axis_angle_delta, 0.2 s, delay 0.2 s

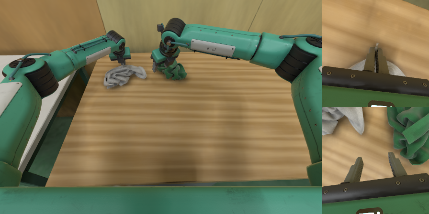R 693 2 920, 35 22 -91, 54 -84 0, 55. L 877 230 818, 46 9 -88, 17 -99 -1, 4. Base. Head 0 52. Camera 131 0 1335, 61 0 -79, 0 -100 0

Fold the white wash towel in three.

right position: 0.6 1.6 -0.5
left position: 0.0 0.0 0.1; rotation: -0.87 -0.01 -0.50 2.2; gripper: 0.0
base: 0.0 0.0 0.0
head: -0.1 0.0
